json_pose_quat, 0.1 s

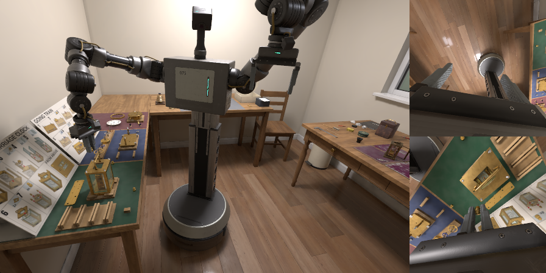R 549 -321 193, 0 0 -100, 100 1 0, 13. L 425 375 513, 0 0 -100, 0 -100 0, 110. Base. Camera 1091 357 647, -85 -25 -46, -31 95 5
{"right": {"position": [0.549, -0.321, 0.193], "rotation": [0.000, 0.705, 0.709, 0.001], "gripper": 0.013}, "left": {"position": [0.425, 0.375, 0.513], "rotation": [0.000, 1.000, 0.000, 0.000], "gripper": 0.110}, "base": [0.000, 0.000, 0.000]}

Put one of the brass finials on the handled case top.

{"right": {"position": [0.559, -0.318, 0.189], "rotation": [0.000, 0.617, 0.787, 0.001], "gripper": 0.010}, "left": {"position": [0.425, 0.375, 0.514]}}
